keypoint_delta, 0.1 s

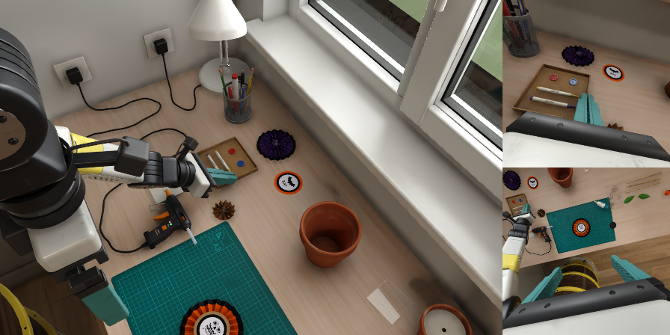R -176 451 200, 0 100 0, 50 0 -87, 110. L -59 901 646, 67 64 38, 50 -1 -87, 2. Camera 923, 0 80 60, 100 0 0

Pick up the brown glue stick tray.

R500500500500500500500500500 L500481499498500504503500496
